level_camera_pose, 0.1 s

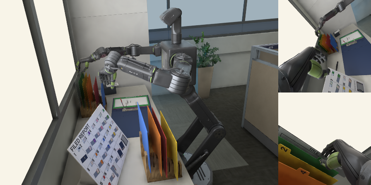R -483 448 1590, -44 89 -6, -89 -45 -12, 13, tips 15 33 124, 21 60 126, 4 61 126, -13 61 121, -27 63 109. L -177 383 1067, -11 97 23, 40 25 -88, 29, tips 15 -25 124, 21 -69 125, 4 -69 125, -12 -70 122, -27 -72 109. Base. Camera 775, -3 38 92, 100 7 0
R379612647456589494411455488013t500500500i500500500m500500500r500500500l500500500 L456596517489597523540525412029t500500500i500500500m500500500r500500500l500500500 B500500500

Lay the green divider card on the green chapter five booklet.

R379615647 Li500501500r500499500
